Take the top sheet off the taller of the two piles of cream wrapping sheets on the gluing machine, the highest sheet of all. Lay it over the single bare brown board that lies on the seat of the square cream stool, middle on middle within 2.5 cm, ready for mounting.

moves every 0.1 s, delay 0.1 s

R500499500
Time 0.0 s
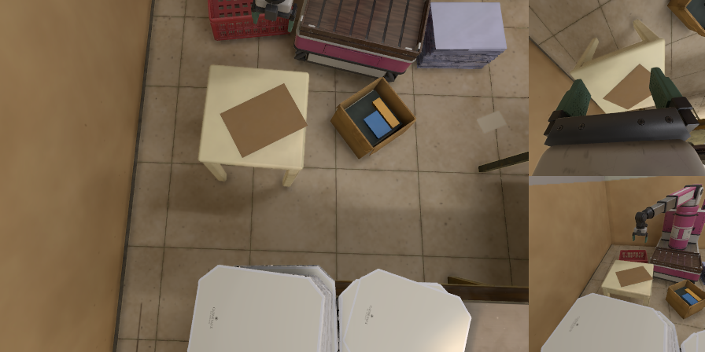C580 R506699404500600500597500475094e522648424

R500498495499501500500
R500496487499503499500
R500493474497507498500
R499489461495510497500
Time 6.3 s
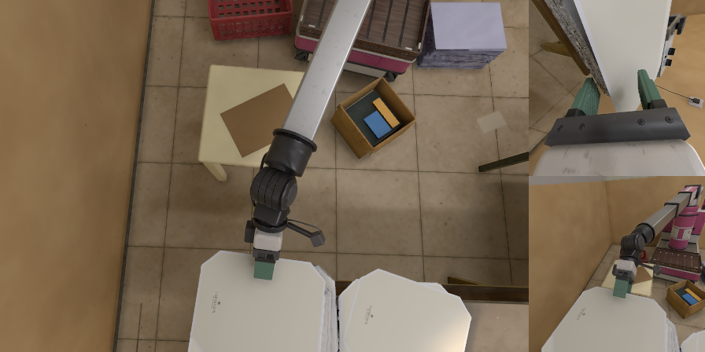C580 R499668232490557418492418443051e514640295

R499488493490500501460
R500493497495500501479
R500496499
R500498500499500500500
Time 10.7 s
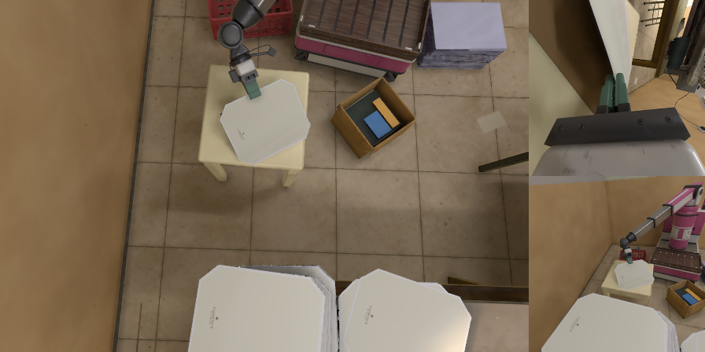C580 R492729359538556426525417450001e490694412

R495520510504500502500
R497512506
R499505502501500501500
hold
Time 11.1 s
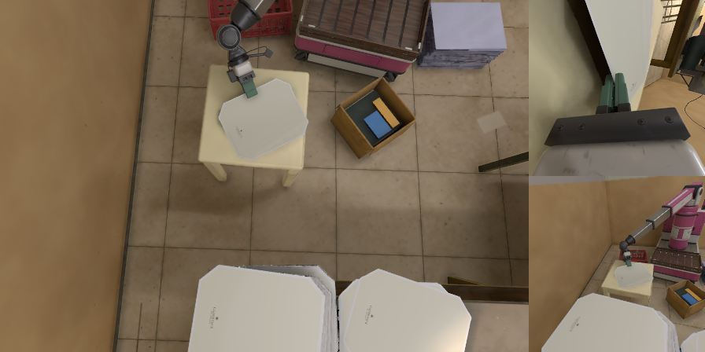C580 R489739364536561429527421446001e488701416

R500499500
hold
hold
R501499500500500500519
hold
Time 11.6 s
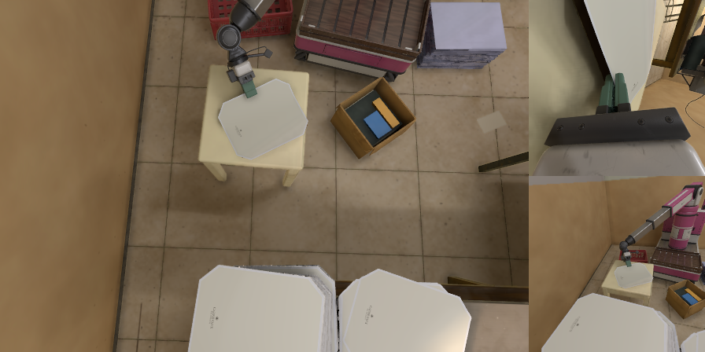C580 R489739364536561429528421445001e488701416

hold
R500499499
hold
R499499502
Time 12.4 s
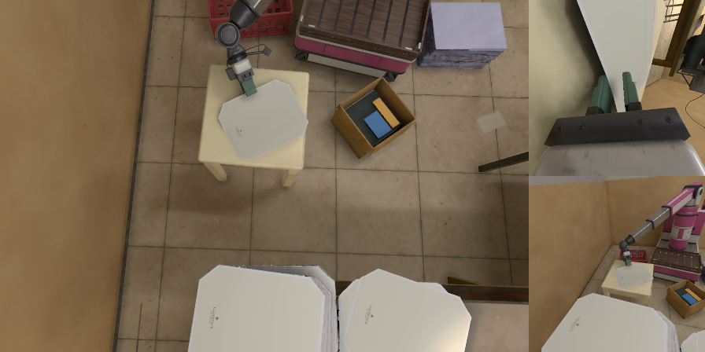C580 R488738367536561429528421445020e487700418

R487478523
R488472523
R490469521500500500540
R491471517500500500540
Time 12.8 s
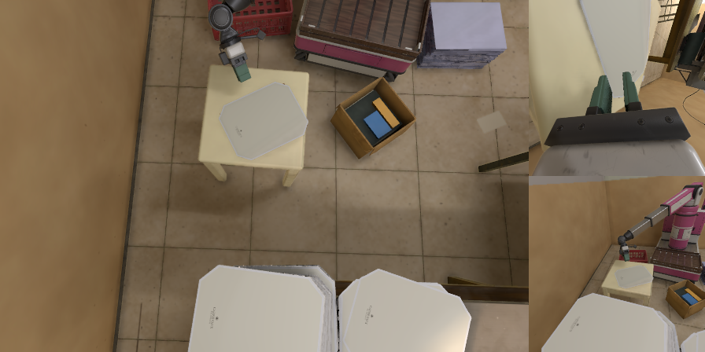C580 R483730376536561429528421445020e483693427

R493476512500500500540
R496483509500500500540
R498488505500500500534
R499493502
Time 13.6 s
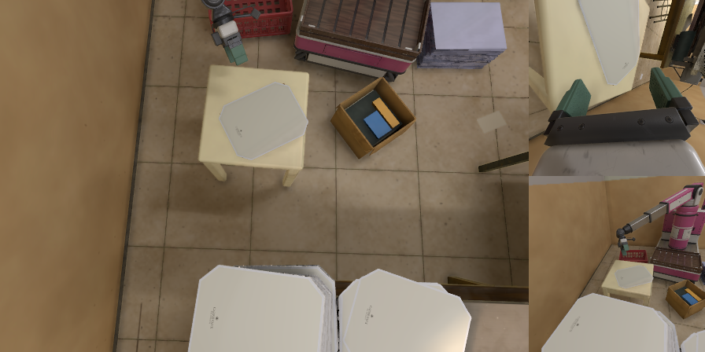C580 R480718383536561430528421445094e480682434

R500499500
hold
hold
hold
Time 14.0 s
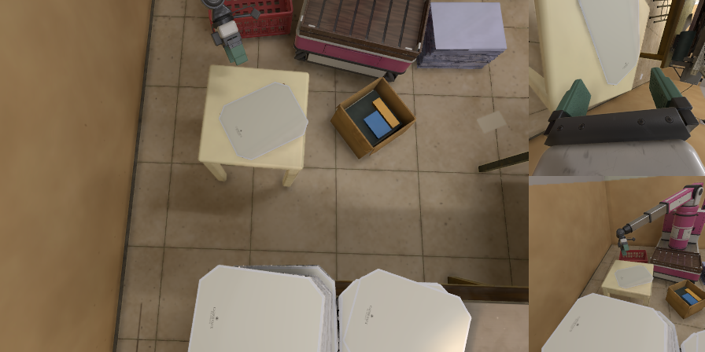C580 R479718383536561429528421445094e480682434

hold
hold
hold
hold
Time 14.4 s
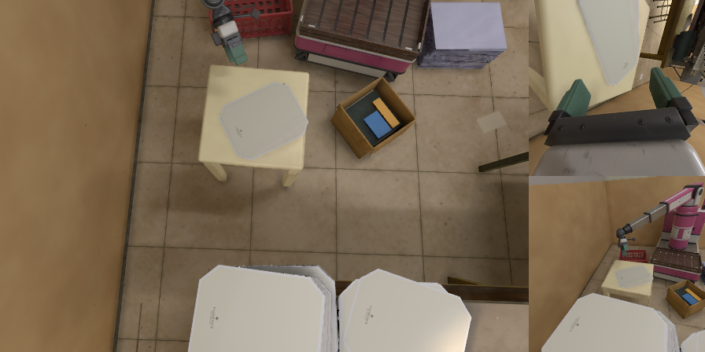C580 R479718383536561429528421445094e480682434

done
